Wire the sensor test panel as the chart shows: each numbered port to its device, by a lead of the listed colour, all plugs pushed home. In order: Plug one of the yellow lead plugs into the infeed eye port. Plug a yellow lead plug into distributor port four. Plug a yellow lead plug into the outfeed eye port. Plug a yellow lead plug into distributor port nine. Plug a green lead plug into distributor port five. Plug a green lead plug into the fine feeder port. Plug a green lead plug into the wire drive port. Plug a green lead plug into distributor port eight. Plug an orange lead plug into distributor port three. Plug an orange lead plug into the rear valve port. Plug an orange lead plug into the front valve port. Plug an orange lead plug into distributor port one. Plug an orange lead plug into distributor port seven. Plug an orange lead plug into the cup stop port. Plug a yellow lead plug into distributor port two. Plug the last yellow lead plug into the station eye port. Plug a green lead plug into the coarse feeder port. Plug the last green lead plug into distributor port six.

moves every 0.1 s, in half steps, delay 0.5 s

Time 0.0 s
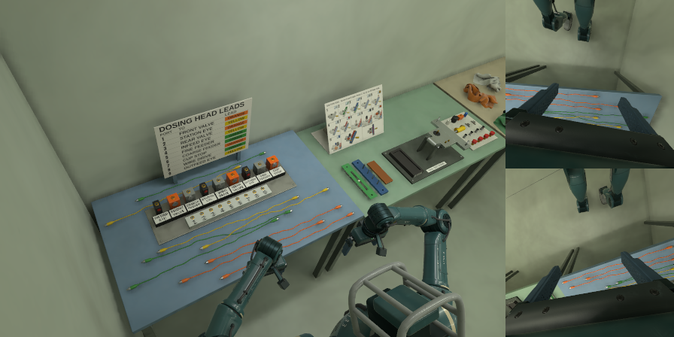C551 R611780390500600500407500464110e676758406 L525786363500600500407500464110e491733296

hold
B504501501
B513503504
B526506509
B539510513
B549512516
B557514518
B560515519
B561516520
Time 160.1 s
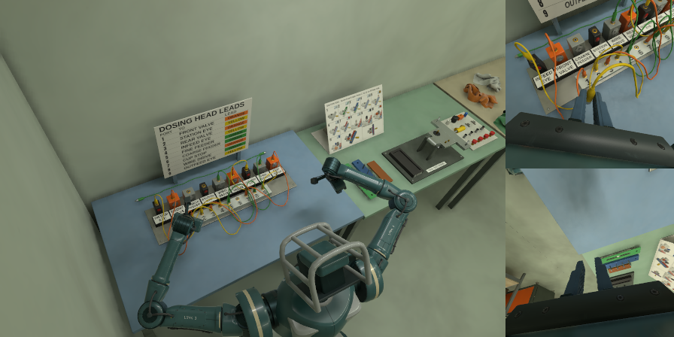C551 R615816479538591516463499593020e661773436 L457825442502579561597512481014e437805339

L519530573522492493500
L512542565518494496500e516528539
L510550559515494497500
L508548551513496497500
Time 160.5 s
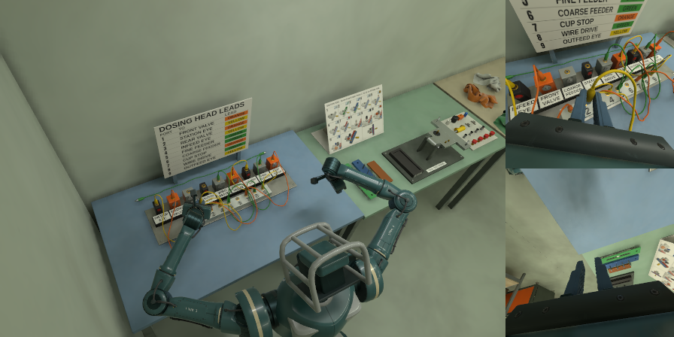C551 R615816479538591516463499593020e661773436 L464824463502561580600506492014e438810349

L505542543508496497500
L502528530
L503516517503498499500
L501508507
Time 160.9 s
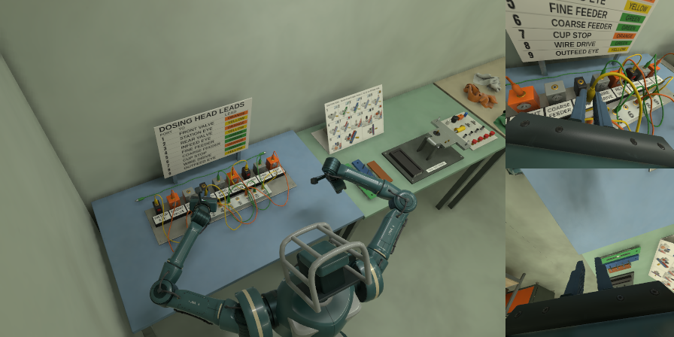C551 R615816479538591516463499593020e661773436 L468830478501548588600502498014e442816359

L499504502502500501500
hold
hold
L500500500
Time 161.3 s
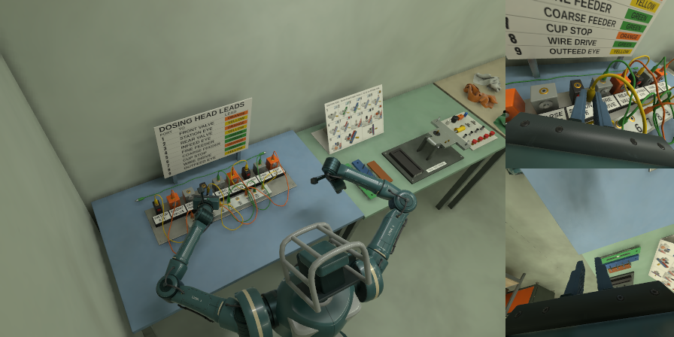C551 R615816479538591516463499593020e661773436 L470837486499543590600500501014e445822366

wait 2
L494502512
L485502528
L476504546
L472506555
L472506551
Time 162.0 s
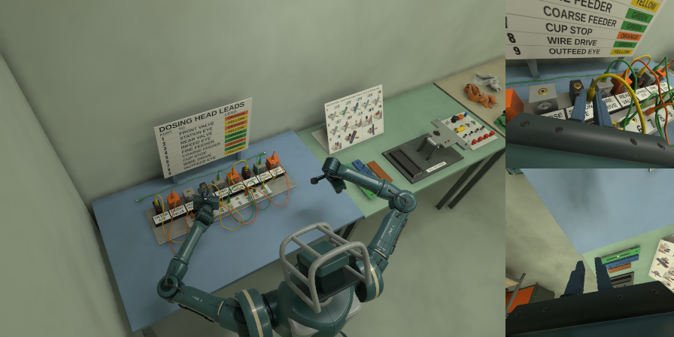C551 R615816479538591516463499593020e661773436 L470838487499542591600500501014e446823366

L479506536500500500494
L488510519
L496512507
L500518500
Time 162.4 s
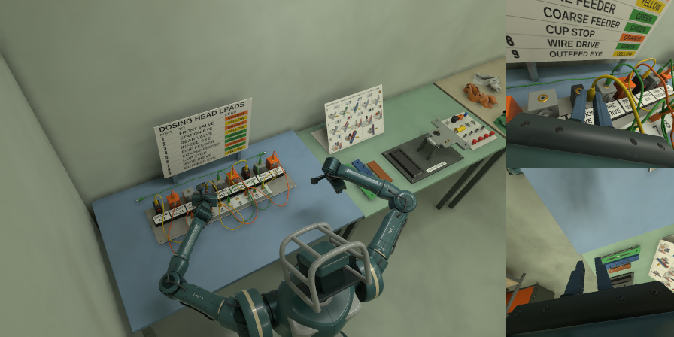C551 R615816479538591516463499593020e661773436 L467839492499542591600500501014e448823370

L500520500
L500524500
L500530500
L500532500
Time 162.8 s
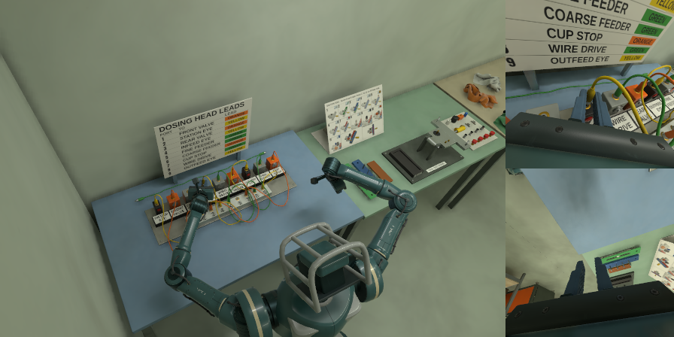C551 R615816479538591516463499593020e661773436 L463841501500543590600500500013e451822377

L499534502
L499530502
hold
hold
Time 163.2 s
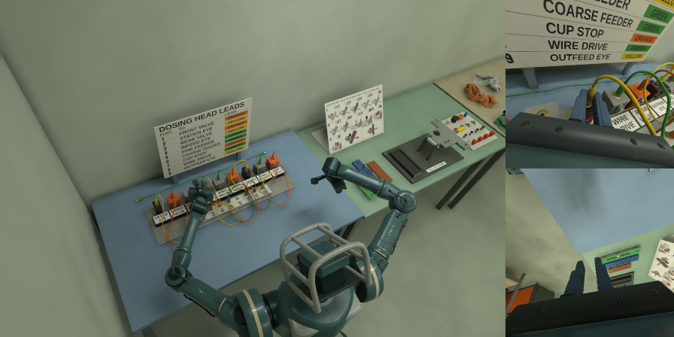C551 R615815479538591516463499593020e661773436 L463843500500542591600500500013e451824376

L500520500
L500512500
L500504500e499492502
L500498500e497488501
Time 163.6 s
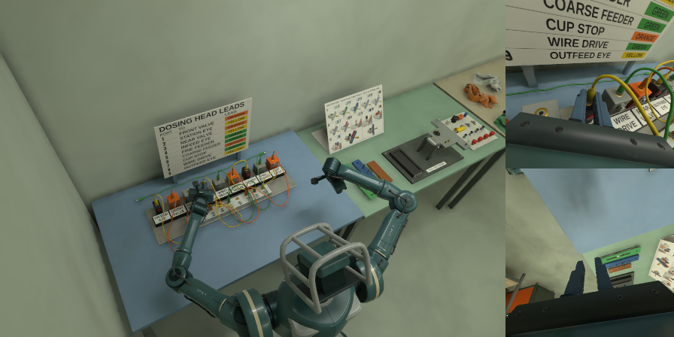C551 R615815479538591516463499593020e661773436 L463844500500541591600500500013e452825376

L500496500
hold
hold
L500496500501500498514
L500498500501500498507
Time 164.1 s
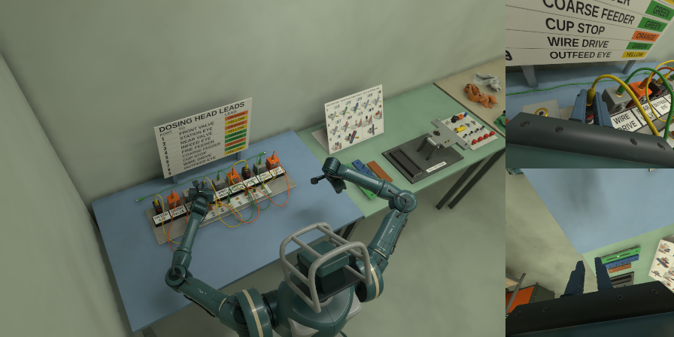C551 R615816479538591516463499593020e661773436 L463844501500542591600500500013e452824376

hold
L498504499
L500504500
hold
L500502500
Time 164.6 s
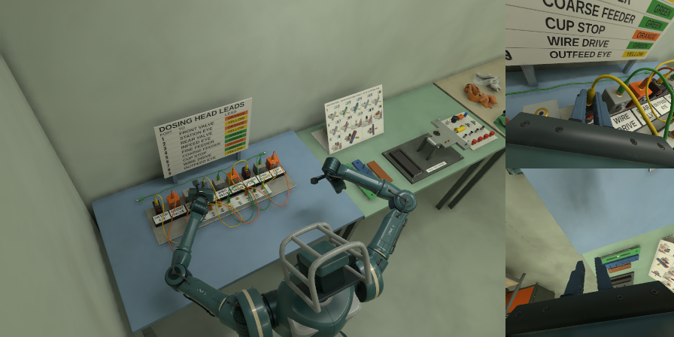C551 R615816479538591516463499593020e661773436 L463844501500543590600500500014e451823376

R497500501 L499500497
R487500504500496500500e488486501 L499496488
R470500510500492500500e473474504 L500490478
R451498522501488498500e455474513 L499478459
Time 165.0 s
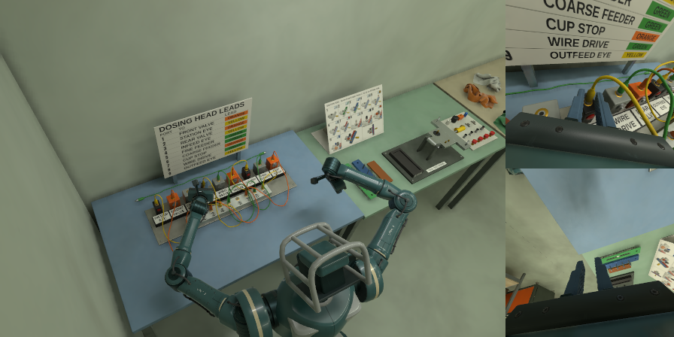C551 R615816479538591516463499593020e661773436 L463844501500543590600499500020e451823376

R441498533501486498500 L497464445
R448498532498488499500 L490446436499500502500
R464500527500492500500 L483432433498502504503
R481500515 L472432432491510509500
L456442433481518515495
